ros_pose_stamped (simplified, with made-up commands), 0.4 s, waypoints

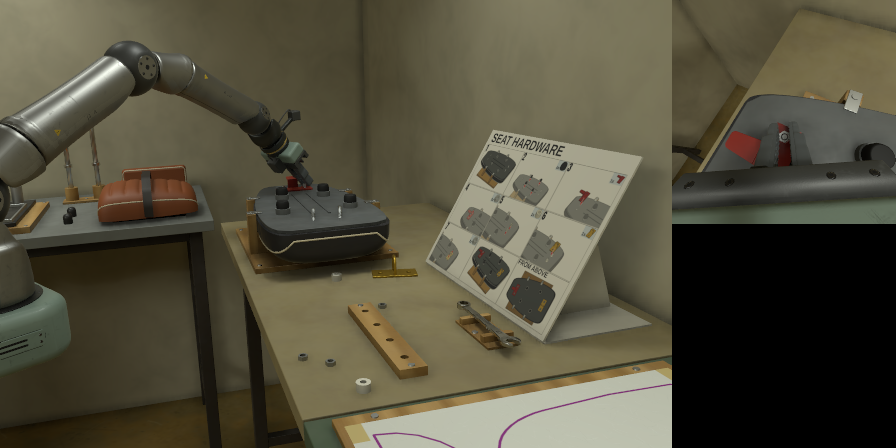R 853 123 123, 66 -4 -75, -5 -100 1, 12. Base. Camera -273 -1050 418, 70 67 -25, 68 -73 -4
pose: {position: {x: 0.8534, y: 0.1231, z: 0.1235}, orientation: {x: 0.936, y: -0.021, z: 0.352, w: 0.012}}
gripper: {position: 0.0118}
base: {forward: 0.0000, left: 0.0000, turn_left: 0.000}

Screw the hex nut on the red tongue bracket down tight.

pose: {position: {x: 0.8522, y: 0.1236, z: 0.1230}, orientation: {x: 0.927, y: -0.137, z: 0.346, w: 0.055}}
gripper: {position: 0.0268}
base: {forward: 0.0001, left: 0.0000, turn_left: 0.000}
